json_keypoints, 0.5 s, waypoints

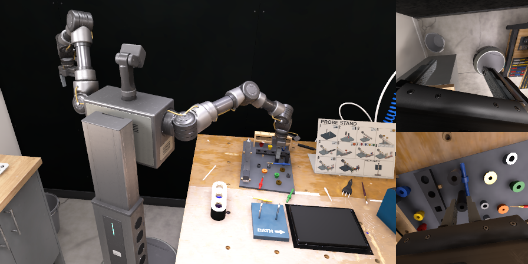R 532 -618 67, 0 0 -100, -97 -23 0, 21. L 308 576 344, 0 0 -100, 0 -100 0, 110. Base. Camera -1000 -755 1083, 79 32 -51, 39 -92 2
{"right": {"points": [531.7, -617.6, 186.6, 552.0, -613.0, 66.6, 511.8, -622.4, 66.5]}, "left": {"points": [308.4, 575.8, 464.0, 308.4, 510.9, 344.0, 308.4, 640.9, 344.0]}, "base": [0.0, 0.0, 0.000]}

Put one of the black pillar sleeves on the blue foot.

{"right": {"points": [531.6, -617.6, 218.6, 550.2, -613.4, 98.6, 513.6, -622.0, 98.5]}, "left": {"points": [308.4, 575.4, 463.1, 308.3, 510.4, 343.1, 308.4, 640.4, 343.1]}, "base": [0.0, 0.0, 0.001]}
